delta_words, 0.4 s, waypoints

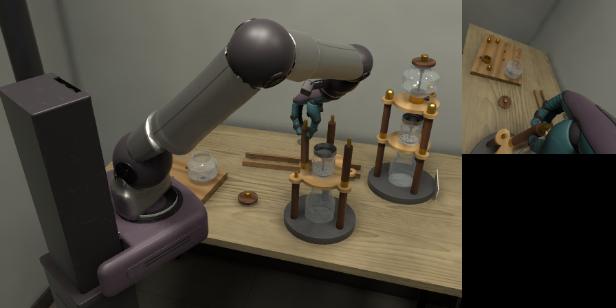R 167 560 1013, 0 100 1, -56 0 83, 12, tips 16 34 124, 23 61 125, 6 61 125, -9 41 57, -21 41 52. Base. Camera 848, -2 52 85, 100 3 0

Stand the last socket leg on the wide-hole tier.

R left 19 up 4 near 6 tipaway 0 close 12t500514495i498491497m500493497r499502499l500500500
